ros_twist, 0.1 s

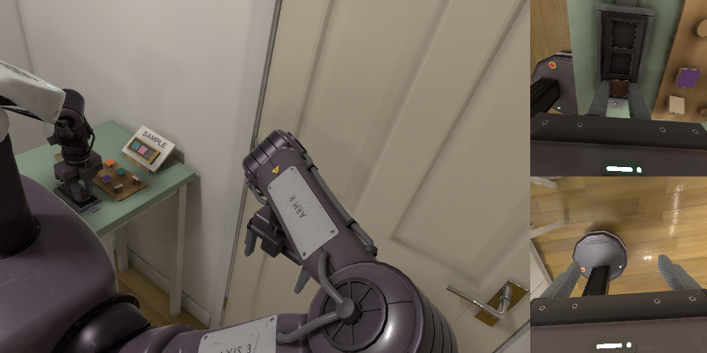R 390 -210 1097, 0 0 -100, 0 -100 0, 110. L 357 402 893, 0 0 -100, 100 4 0, 25. Base. Camera -35 -396 1663, 68 40 -61, 60 -78 17

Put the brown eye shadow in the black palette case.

right_twist: {linear: {x: 0.000, y: 0.000, z: 0.000}, angular: {x: 0.00, y: 0.00, z: 0.00}}
right_gripper: {position: 0.110}
left_twist: {linear: {x: -0.008, y: -0.006, z: -0.002}, angular: {x: 0.04, y: -0.05, z: 0.00}}
left_gripper: {position: 0.039}
cmd_vel: {linear: {x: 0.000, y: 0.000}, angular: {z: 0.00}}
